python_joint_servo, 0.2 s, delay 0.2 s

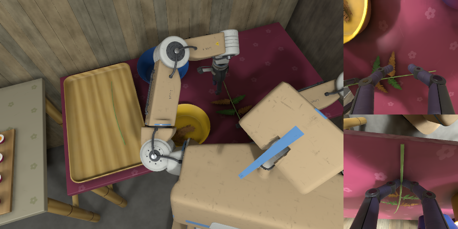R joints 121 -8 -111 120 -59 -14 94, 339 7 17, 35 23 -91, -54 84 0, 0, tips 0 -7 146, 0 9 146. L joints 126 8 -118 82 -71 33 1, 453 152 91, 0 0 -100, 94 33 0, 31, tips 0 24 146, 0 -24 147. Torso joints 328. Base. Camera -167 151 949, 46 16 -88, 23 -97 -6
right.servo_j([2.103, -0.134, -1.929, 2.095, -1.025, -0.251, 1.634])
right.gripper.move(0.000)
right.move_thumb(0.000, -0.007, 0.146)
right.move_index(0.000, 0.009, 0.146)
left.servo_j([2.198, 0.145, -2.067, 1.436, -1.240, 0.569, 0.018])
left.gripper.move(0.031)
left.move_thumb(0.000, 0.024, 0.146)
left.move_index(0.000, -0.024, 0.147)
torso.move(0.328)
base.move(0.000, 0.000, 0.000)

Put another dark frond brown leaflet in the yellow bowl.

right.move_thumb(0.000, 0.000, 0.143)
right.move_index(0.000, -0.002, 0.141)
left.servo_j([2.059, 0.017, -2.033, 1.396, -1.185, 0.484, 0.111])
left.gripper.move(0.030)
left.move_thumb(0.000, 0.023, 0.146)
left.move_index(0.000, -0.023, 0.147)
